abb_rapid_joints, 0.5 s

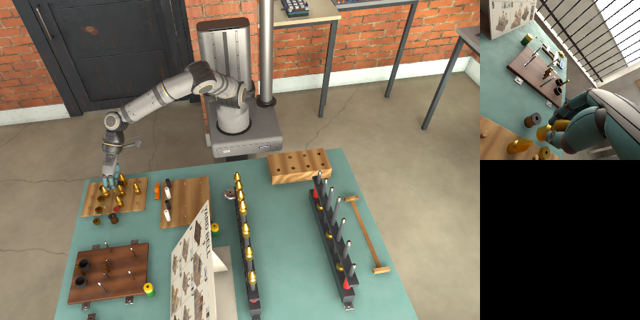R joints 25 40 -51 91 81 51 -95, 378 -442 131, 6 -14 -99, 95 -31 10, 8, tips 13 30 104, 20 49 105, 6 51 105. Torso joints 550. Base. Camera 1213 -54 1070, -68 4 -73, 11 99 -5
MoveAbsJ [25.4,39.8,-51.4,90.5,81.4,51.3,-94.5], vmax, fine, tool0;
g_MoveTo 7.5;
Set_thumb [13.0,29.7,103.9];
Set_index [20.1,48.5,104.9];
Set_middle [5.5,51.2,105.2];
Set_torso [550.1];
Set_base [0.0,0.0,0.0];

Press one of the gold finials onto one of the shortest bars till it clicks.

MoveAbsJ [-0.4,12.0,-60.3,113.7,63.4,44.3,-95.7], vmax, fine, tool0;
g_MoveTo 0.0;
Set_thumb [14.0,38.8,100.9];
Set_index [19.1,44.5,103.9];
Set_middle [5.5,46.2,103.2];
Set_base [-0.1,0.0,0.0];
